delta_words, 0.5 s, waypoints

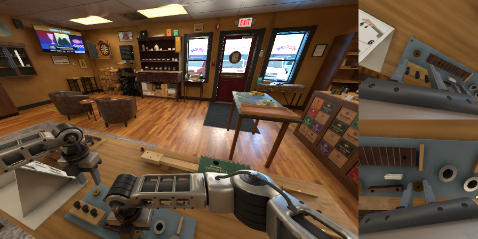R -134 491 184, 0 100 1, 100 0 -5, 24. L -341 412 307, 1 100 0, 100 -1 -6, 50. Base. Camera 514, 0 44 90, 100 0 0

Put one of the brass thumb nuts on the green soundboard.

R right 1 up 32 away 1 close 6 B500500500
